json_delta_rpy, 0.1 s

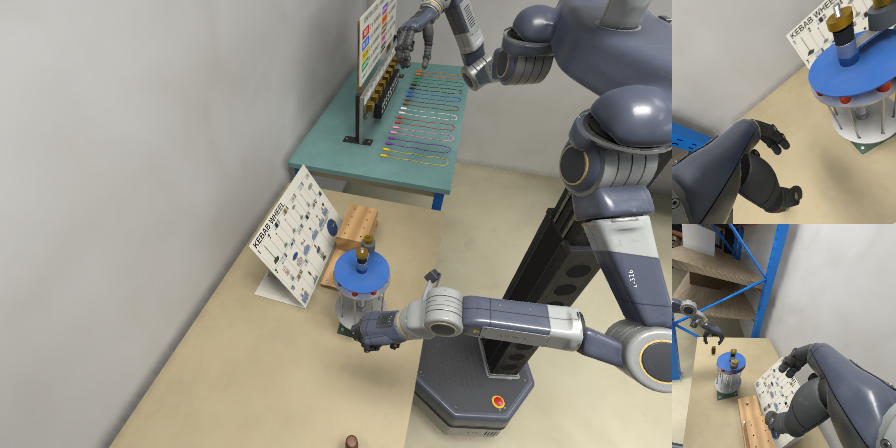R 332 -291 1371, 0 42 -91, 79 55 26, 56, tips 15 11 124, 24 82 125, 7 82 126, -10 40 66, -21 39 60. L 428 318 984, -1 -1 -100, -96 26 0, 53, tips 15 -13 124, 24 -81 125, 6 -81 125, -10 -40 66, -21 -39 59. Base. Camera 474 711 1753, 7 -71 -71, -100 -6 -4

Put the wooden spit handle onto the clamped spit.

{"left": {"position": {"x": 6.4, "y": 19.2, "z": -17.9}, "rotation": {"roll": -0.1, "pitch": 0.0, "yaw": 3.5}}}
